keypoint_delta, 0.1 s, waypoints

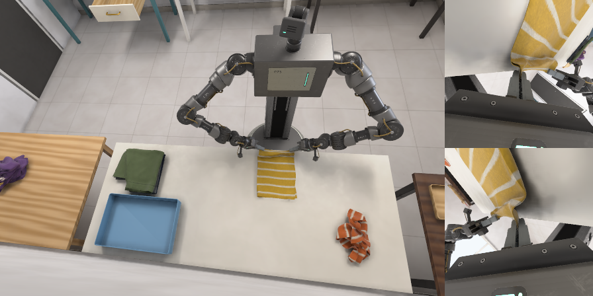R 73 1429 656, 78 62 -8, -58 76 31, 3. L 256 1436 642, -74 67 9, -67 -72 -16, 3. Base. Camera 2270, -11 90 43, 99 12 0

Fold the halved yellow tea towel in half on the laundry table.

R497494492502496495510488497 L504495489490487497494493507 B500500500
